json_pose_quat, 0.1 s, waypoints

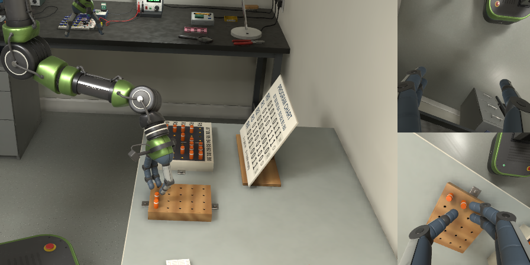R 361 -521 71, 0 0 -100, -21 98 0, 19, tips 0 -19 145, 12 18 147, -12 17 146. L 442 593 138, 0 0 -100, -100 0 0, 126, tips 0 75 145, 12 -74 147, -12 -74 147. Base. Camera -85 -1660 895, 39 79 -47, 91 -41 5
{"right": {"position": [0.361, -0.521, 0.071], "rotation": [0.001, 0.103, -0.995, 0.000], "gripper": 0.019, "thumb": [0.000, -0.019, 0.145], "index": [0.012, 0.018, 0.147], "middle": [-0.012, 0.017, 0.146]}, "left": {"position": [0.442, 0.593, 0.138], "rotation": [0.001, 0.707, -0.707, 0.000], "gripper": 0.126, "thumb": [0.000, 0.075, 0.145], "index": [0.012, -0.074, 0.147], "middle": [-0.012, -0.074, 0.147]}, "base": [0.000, 0.000, 0.000]}

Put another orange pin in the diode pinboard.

{"right": {"position": [0.361, -0.521, 0.056], "gripper": 0.012, "thumb": [0.000, -0.015, 0.145], "index": [0.012, 0.013, 0.147], "middle": [-0.012, 0.014, 0.146]}}
